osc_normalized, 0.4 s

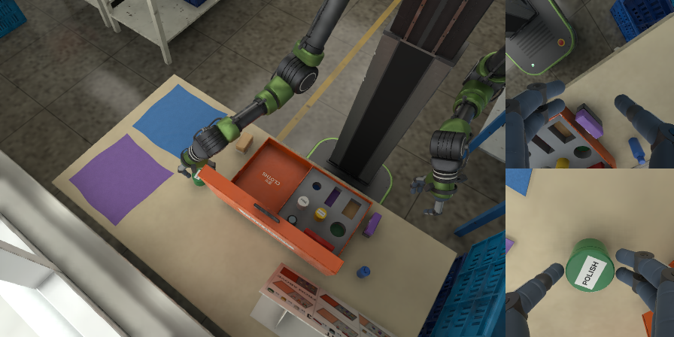R 617 -392 844, 0 0 -100, -64 77 0, 57, tips 0 -38 145, 12 37 146, -12 37 146. L 291 271 951, 0 0 -100, 65 76 0, 55, tips 0 37 146, 12 -35 146, -12 -35 147. Base. Camera 949 88 1964, -37 -27 -89, -60 80 1

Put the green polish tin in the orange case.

[0.000, 0.000, 0.000, 0.000, 0.000, 0.000, 0.52, 0.000, 0.052, -0.014, 0.000, -0.028, -0.006, 0.000, -0.030, -0.008, 0.000, 0.000, 0.000, 0.000, 0.000, 0.000, 0.12, 0.000, 0.000, 0.000, 0.000, 0.000, 0.000, 0.000, 0.000, 0.000, 0.000, 0.000, 0.000]
